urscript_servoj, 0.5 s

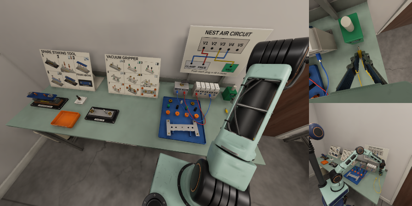R joints 8 49 -32 83 47 48 -66, 613 -256 65, 27 5 -96, 14 -99 -1, 13. Torso joints 381. Base. Camera -9 157 650, 58 18 -79, 30 -95 0
servoj([0.1378, 0.8614, -0.5506, 1.4533, 0.8165, 0.8451, -1.1548])
rq_move(232)
set_torso([0.381])
set_base([0.000, 0.000, 0.0000])

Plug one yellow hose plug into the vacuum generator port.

servoj([0.1425, 0.8724, -0.5437, 1.4295, 0.8112, 0.8566, -1.1624])
rq_move(255)
